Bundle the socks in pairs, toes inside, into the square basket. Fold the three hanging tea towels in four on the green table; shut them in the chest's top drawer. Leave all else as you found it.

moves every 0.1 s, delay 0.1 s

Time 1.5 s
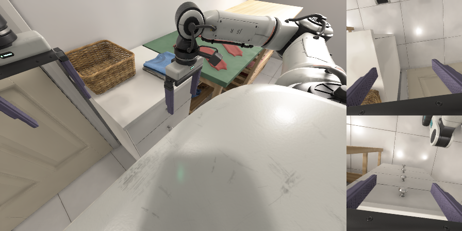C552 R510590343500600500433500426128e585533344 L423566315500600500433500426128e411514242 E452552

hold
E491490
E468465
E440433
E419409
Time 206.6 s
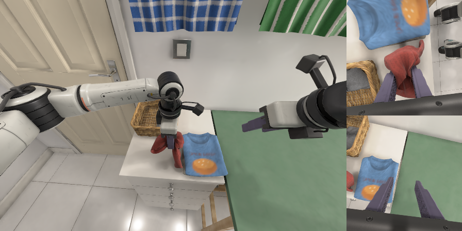C545 R564576318500587550600500499051e633532257 L499610326500600500492500400029e426544306 E500545

L496508502
L491515504
L485514504
L482508504
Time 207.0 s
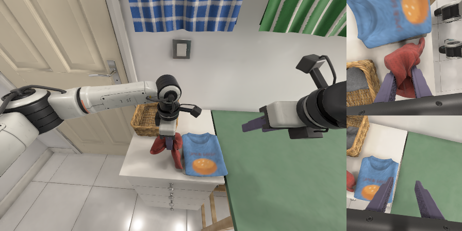C545 R564576318500587550600500499051e633532257 L496614327500600500492500400029e423546305 E500545

L481507503
L480507503
L480509504
L481510503
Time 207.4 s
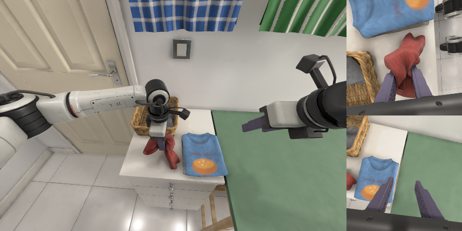C545 R564576318500587550600500499051e633532257 L487617329500600500492500400029e416547303 E500545

L481511503
L481512503
L482513503
L483513502
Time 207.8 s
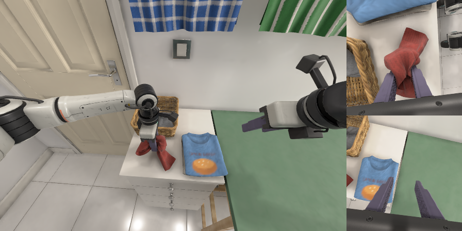C545 R564576318500587550600500499051e633532257 L479623331500600500492500400029e409549300 E500545

L483514502
L484514502
L486512502
L488511501
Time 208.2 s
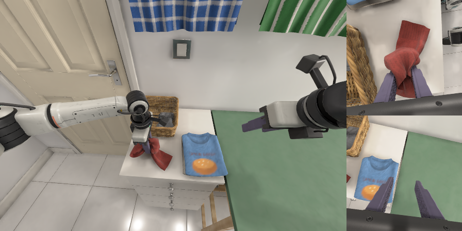C545 R564576318500587550600500499051e633532257 L472629332500600500492500400029e405551297 E500545

L489511501
L489511501
L492509501
L497508500
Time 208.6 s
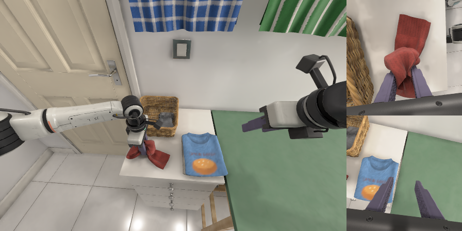C545 R564576318500587550600500499051e633532257 L467634332500600500492500400029e402553295 E500545

L499508500
L499507500
hold
hold
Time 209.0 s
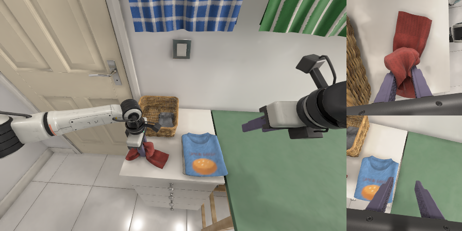C545 R564576318500587550600500499051e633532257 L466637332500600500492500400029e402554295 E500545

L500500500
hold
L500500500500500500514
hold
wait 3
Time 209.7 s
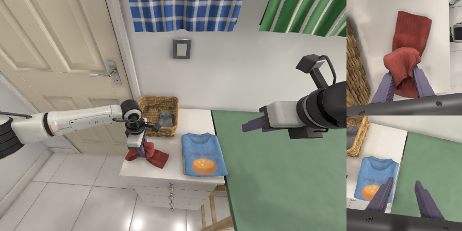C545 R564576318500587550600500499051e633532257 L466637332500600500492500400043e402554295 E500545

hold
L500500500500500500515
hold
L500500500500500500515
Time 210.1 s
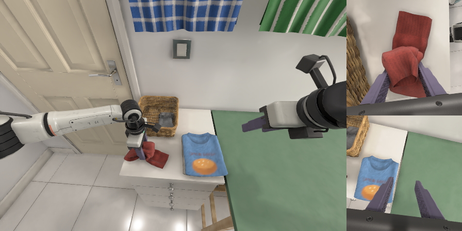C545 R564576318500587550600500499051e633532257 L466637332500600500492500400058e402554295 E500545

hold
L500499500500500500515
hold
L500500500500500500514
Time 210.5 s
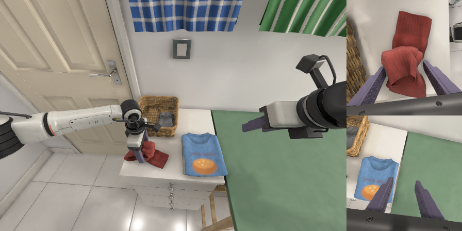C545 R564576318500587550600500499051e633532257 L466637332500600500492500400088e402554295 E500545

L500500500
hold
hold
L500497500
L500486500
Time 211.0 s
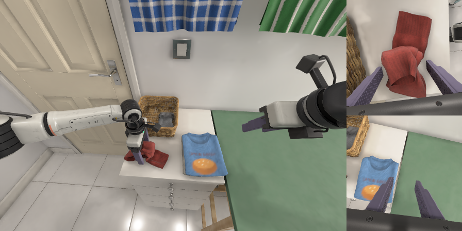C545 R564576318500587550600500499051e633532257 L466636332500600500492500400102e402554295 E500545

L500473501
L500468500
L501469499499498501493
L506480497499492501500
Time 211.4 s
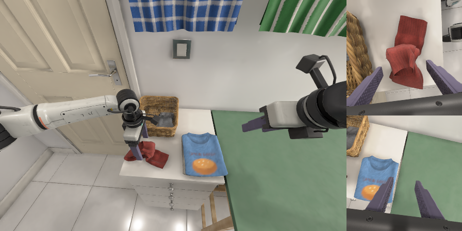C545 R564576318500587550600500499051e633532257 L466623332500600500493500400102e401548296 E500545

L511491496500487500486
L513496495500484500500
L513496495500483500493
L514497494500483500500e508496505
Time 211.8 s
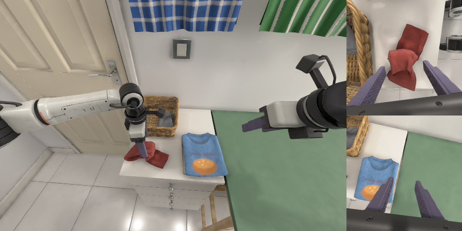C545 R564576318500587550600500499051e633532257 L472620330500600500516500401081e404548298 E500545

L513497494500483500493e509498505
L514496495500484500500e508500504
L514496495500484500493
L513496495500483500500
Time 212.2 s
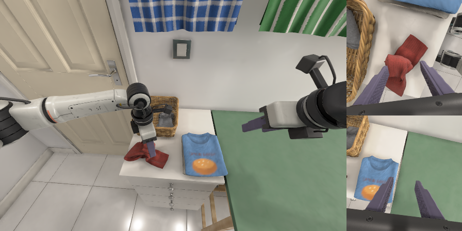C545 R564576318500587550600500499051e633532257 L478619327500600500541500409067e408547300 E500545

L513496494500483500493
L513496494500484500500
L513497495500484500493
L513497495500483500500
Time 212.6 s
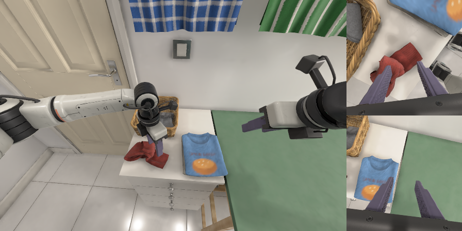C545 R564576318500587550600500499051e633532257 L483617325499600500563500423053e412548301 E500545

L514496495500483500493
L514496495500483500500
L512496495500485500500
L507498497500491500500
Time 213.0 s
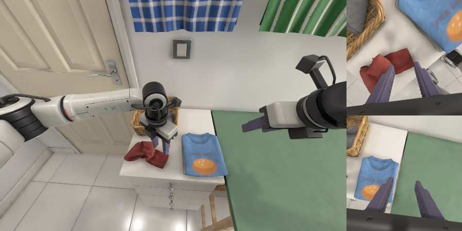C545 R564576318500587550600500499051e633532257 L489615323499600500581500441046e417548303 E500545

hold
L500500500
hold
L500502499500499500495
L500513499501495501500
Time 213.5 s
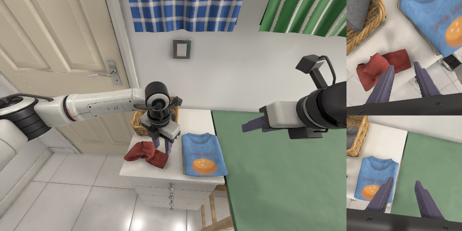C545 R564576318500587550600500499051e633532257 L490615322499600500583500444046e418548303 E500545

L500525498501491502490
L501530498502489502500
L501530498502490502500
L501523499501494501500
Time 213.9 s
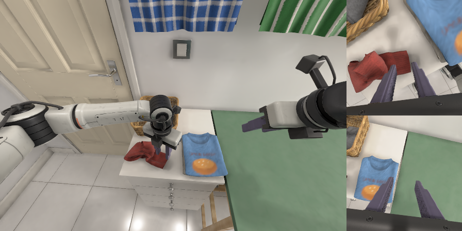C545 R564576318500587550600500499051e633532257 L490627321496600502590504457036e420554302 E500545

L501516499
L500513500
L500512500
L500512500
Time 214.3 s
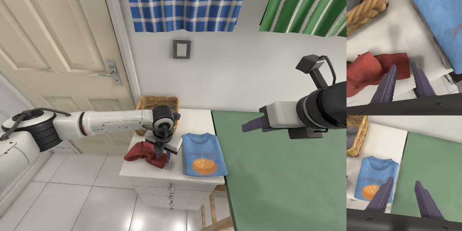C545 R564576318500587550600500499051e633532257 L490634321496600502591505459036e421558302 E500545

L500512500
L500507500
hold
hold
